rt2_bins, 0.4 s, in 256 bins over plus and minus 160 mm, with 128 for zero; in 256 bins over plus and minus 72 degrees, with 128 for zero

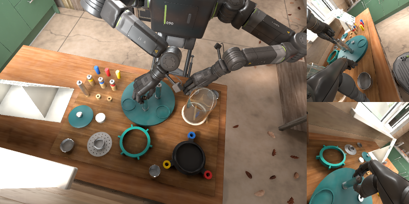R 511 -72 128, 2 -2 -100, 56 -83 2, 15, tips 11 32 124, 25 61 125, 7 62 125, -10 42 56, -22 42 51. L 356 147 63, 0 0 -100, -39 92 0, 96, tips 15 12 123, 21 -106 124, 4 -106 125, -13 -107 122, -28 -104 102. Base. Camera 828 25 755, -44 -8 -89, -21 98 1

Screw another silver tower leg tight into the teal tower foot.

0 128 128 128 129 129 128 203 120 110 133 130 137 131 129 136 131 128 128 128 128 128 128 128 128 128 128 128 128 0 128 128 128 128 128 128 128 128 128 128 128 128 128 128 128 128 128 128
